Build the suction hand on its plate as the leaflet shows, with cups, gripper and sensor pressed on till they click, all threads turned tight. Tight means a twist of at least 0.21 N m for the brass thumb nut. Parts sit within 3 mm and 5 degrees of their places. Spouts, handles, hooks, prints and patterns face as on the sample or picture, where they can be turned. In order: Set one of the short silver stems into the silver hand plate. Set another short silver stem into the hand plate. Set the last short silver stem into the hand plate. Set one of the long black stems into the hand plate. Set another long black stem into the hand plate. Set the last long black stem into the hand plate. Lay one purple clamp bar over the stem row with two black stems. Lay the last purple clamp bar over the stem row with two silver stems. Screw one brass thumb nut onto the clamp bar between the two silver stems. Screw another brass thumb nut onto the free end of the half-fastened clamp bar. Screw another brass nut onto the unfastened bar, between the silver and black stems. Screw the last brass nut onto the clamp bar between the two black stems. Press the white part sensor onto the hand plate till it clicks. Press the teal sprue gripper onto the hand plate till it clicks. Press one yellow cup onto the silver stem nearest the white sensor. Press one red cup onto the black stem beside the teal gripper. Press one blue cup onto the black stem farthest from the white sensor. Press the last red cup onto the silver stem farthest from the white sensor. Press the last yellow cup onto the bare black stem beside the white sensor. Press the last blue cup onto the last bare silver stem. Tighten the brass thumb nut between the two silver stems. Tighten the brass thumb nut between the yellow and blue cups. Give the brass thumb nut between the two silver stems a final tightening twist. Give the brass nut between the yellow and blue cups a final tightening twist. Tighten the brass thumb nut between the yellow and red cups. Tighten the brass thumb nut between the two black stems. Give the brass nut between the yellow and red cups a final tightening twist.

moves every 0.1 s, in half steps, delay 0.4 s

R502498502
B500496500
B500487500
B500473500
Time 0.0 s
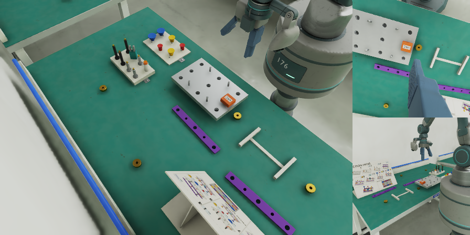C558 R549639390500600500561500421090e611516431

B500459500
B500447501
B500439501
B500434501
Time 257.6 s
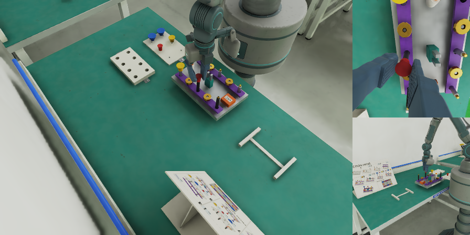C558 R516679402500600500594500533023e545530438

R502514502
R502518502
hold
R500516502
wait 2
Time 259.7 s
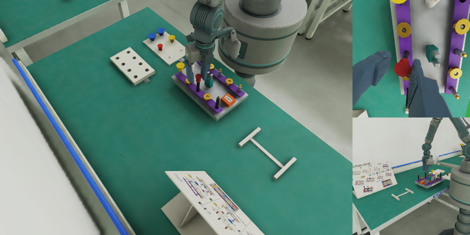C558 R516679402500600500594500533034e545530437

R503476504
R501464504
R497464508500502500500
R487470522500506500500
R478482542500510500518
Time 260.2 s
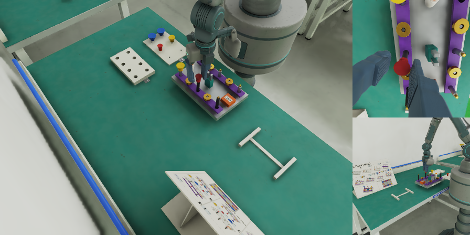C558 R517678402500600500594500533034e545530438

R465494566500516500500
R456502583500520500500
R447510595500520500500
R446514599500518500500
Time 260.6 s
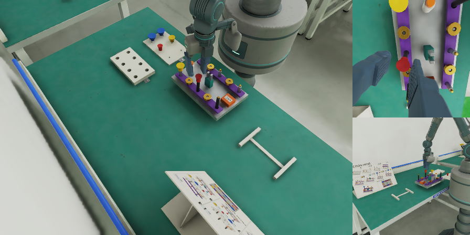C558 R515672405499600500595501531034e548526443

R446518601500518500500
R446520601502516502500
R444522601502516502500
R444524601502516502500
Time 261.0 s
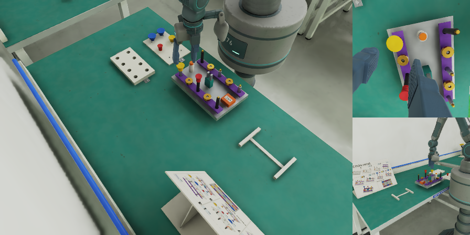C558 R506673421500600499598500518052e544525450

R444526601502516502500
R446526599502514502500
R446526599502514502500
R446526599502516502500
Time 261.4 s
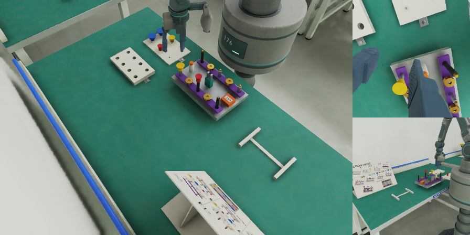C558 R495677441500600499600500507052e534527459

R446528599502516502500
R448530599502516502500
R448530597502518502500
R449530592502520502500
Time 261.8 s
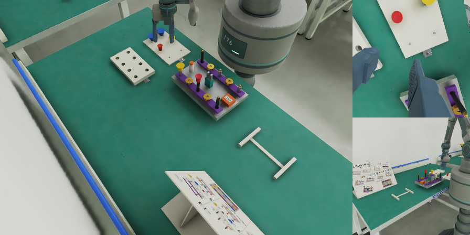C558 R485683461500600499600500496052e524531468

R455528581502518502500
R464524568500516502500
R474518546500512502500
R486514528502508502500
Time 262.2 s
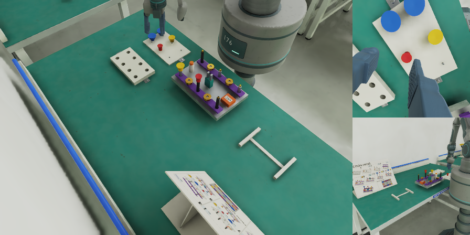C558 R474689481500600499599500484052e515537480

R494506513502504500500
hold
hold
hold
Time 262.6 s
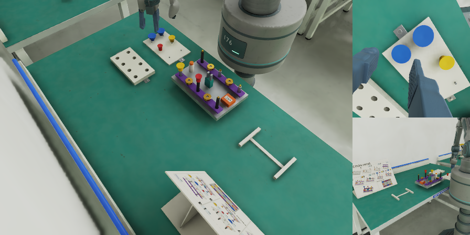C558 R467694494500600499597500474052e508543489

hold
hold
R504498497
hold
R504496497
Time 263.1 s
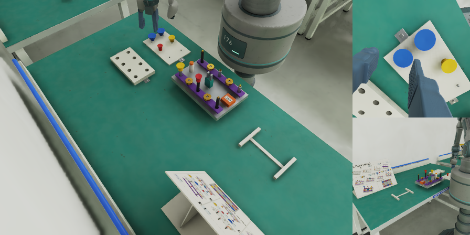C558 R466695495500600500596500473052e507544490

hold
hold
hold
R504508497
R506520497
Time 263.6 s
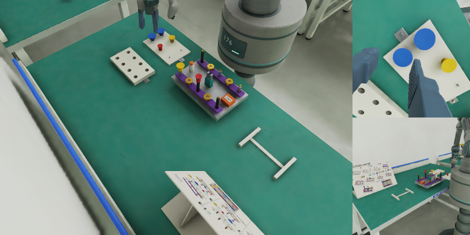C558 R467695494500600500596500473052e507544490

R508536497
R507542495500500502500
R508540497
R504528497
R500518500
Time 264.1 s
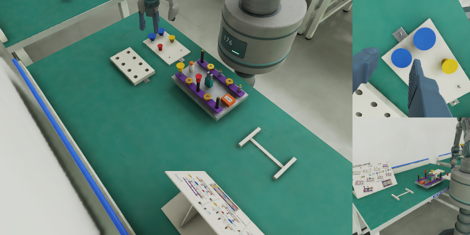C558 R467698494500600500596500473052e506545490

R500514500
R500508500
hold
hold
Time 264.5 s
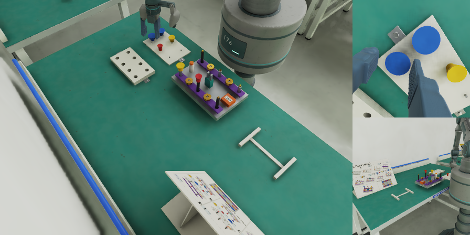C558 R467705493500600500596500473052e501551490

R504496499500500500460
R504498499500500500460
R502498500500500500460
R502498500500500500490
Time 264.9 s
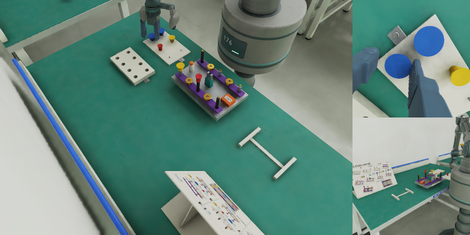C558 R467707493500600500596500473052e500553490

R502498500500500500490
R502498500500500500490
hold
hold
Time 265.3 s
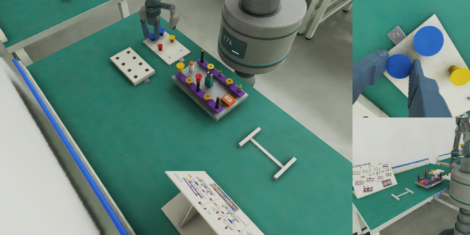C558 R467707493500600500596500473038e500553490

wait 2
R502488500
R504474499
R509458493
R515448482
R526442460
R539440438
R549444422
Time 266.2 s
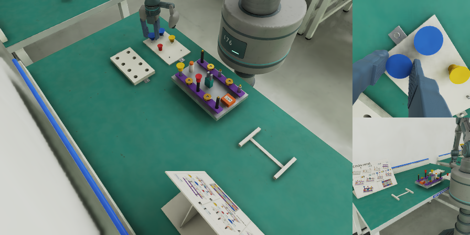C558 R467705493500600500596500473038e501551490

R556448413
R557454409
R559458406
R559462406
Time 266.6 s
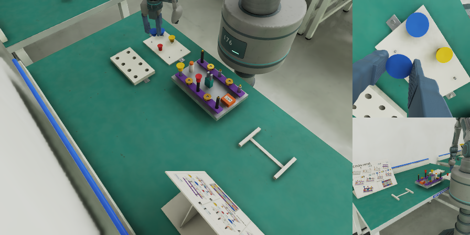C558 R472694486500600500596500473038e509542484

R561464404
R561466404
R561468404
R561470404
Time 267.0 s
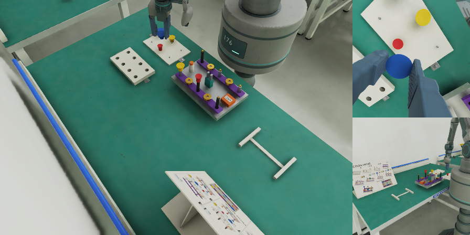C558 R482685468500600501596501473038e520533473

R560472402
R560472402
R560474402
R560474402
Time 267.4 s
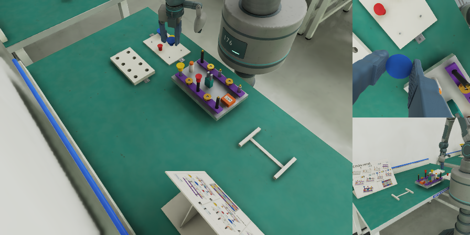C558 R494678449499600501596501473038e531527463

R560476402
R560476400
R562476402
R560476400
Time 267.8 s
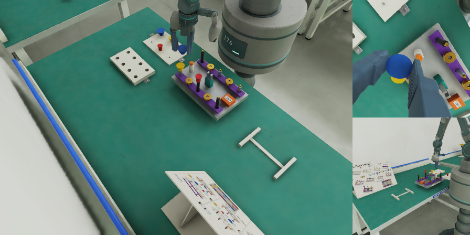C558 R505673430499600501596501473038e542524455

R560478402
R560482402
R559482404
R552486415
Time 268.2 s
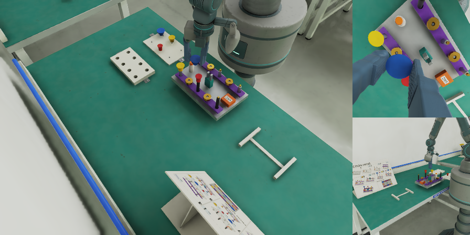C558 R517669410499600501596501473038e551523448

R542488431
R531494451
R520498469
R508500487498500498500
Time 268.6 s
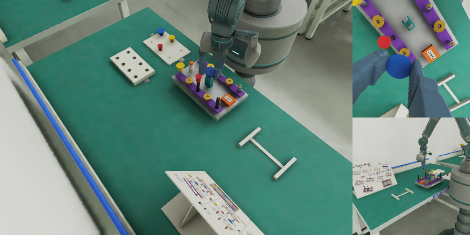C558 R529665390499600501596501473038e558525440

hold
hold
R501498504
hold
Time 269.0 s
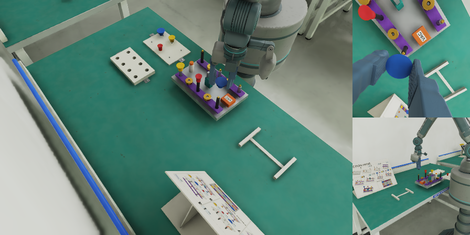C558 R535664379499600501596501473038e560526435

hold
hold
R499498506
hold
hold
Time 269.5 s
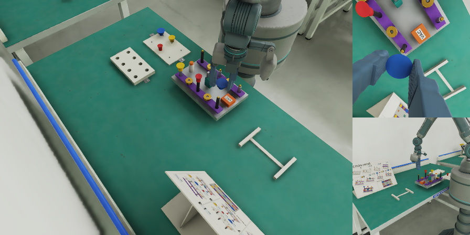C558 R536664378500600500596500473038e560527435

hold
R500508502
R499522504
R499542504
R496552503
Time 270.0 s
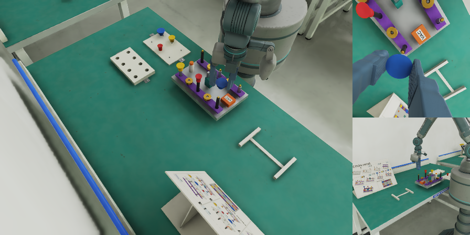C558 R535664379500600500596500473038e560527435

R498550502
R498536502
R501522504
R501514504
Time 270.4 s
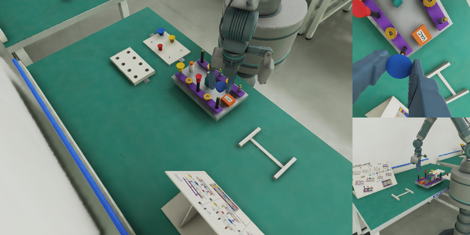C558 R535670379500600500596500473038e559529432

hold
hold
hold
R500504502
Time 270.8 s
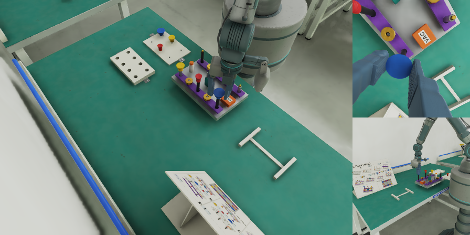C558 R535678379500600500596500473038e556533427

R500508502
R501514504
R501518504
hold
hold
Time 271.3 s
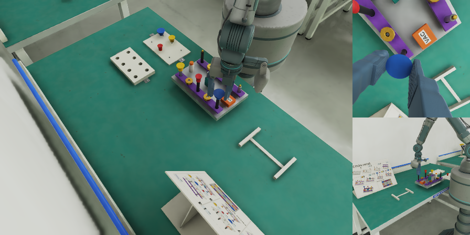C558 R535678379500600500596500473038e556533426

R501522504
R501524504
R501528504
R501530504
hold
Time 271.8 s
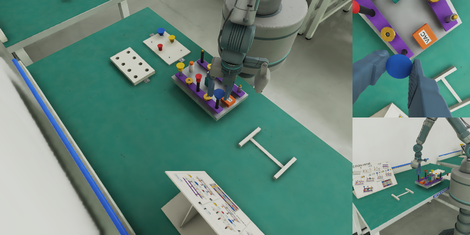C558 R535678379499600500596501473038e556534425

hold
hold
R499518504
R499510504
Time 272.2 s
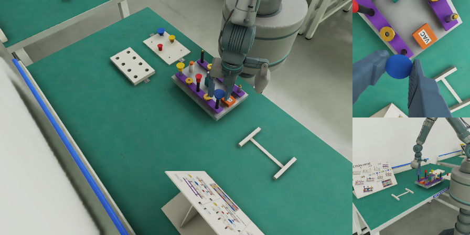C558 R535679379499600500596501473037e556534425

R499502504
R499494504
hold
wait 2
R501496504500500502512
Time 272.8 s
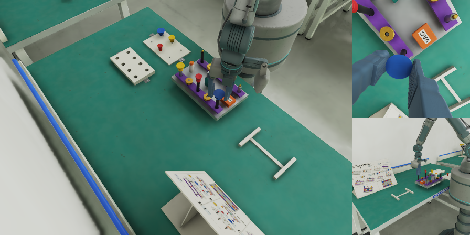C558 R535679379500600500596500473037e556534425

hold
R503498504
hold
hold
R502498502
